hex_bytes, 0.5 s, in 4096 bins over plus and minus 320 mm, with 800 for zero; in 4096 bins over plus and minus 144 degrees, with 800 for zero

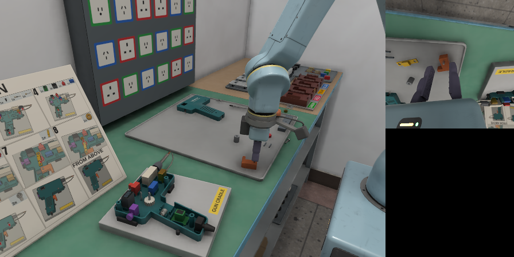R 158 364 563, 0 100 0, -24 0 -97, 31. Base. Camera 414, 1 46 89, 100 -1 0

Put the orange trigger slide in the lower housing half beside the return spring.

80E7EF8907FA803801920800800800
